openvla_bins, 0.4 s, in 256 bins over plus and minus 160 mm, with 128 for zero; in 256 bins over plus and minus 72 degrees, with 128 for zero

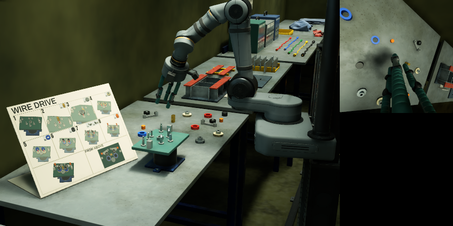R -24 -50 1989, -28 75 60, -65 -61 46, 41. Base. Camera 699, 1 -95 -31

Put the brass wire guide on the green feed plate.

134 125 145 118 148 146 81 128 128 128
